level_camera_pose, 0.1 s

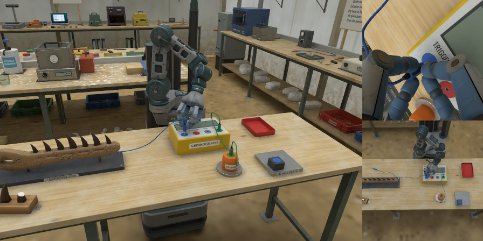R 32 566 1101, -29 81 -51, 88 43 18, 13, tips 0 -21 156, 10 0 154, 0 11 154, -21 0 156. Base. Camera 695, 1 44 90, 100 -1 0
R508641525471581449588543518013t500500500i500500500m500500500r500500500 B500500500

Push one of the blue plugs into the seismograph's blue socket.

R508642525472582450589542519000t500506497i493500496m500493496r512499494
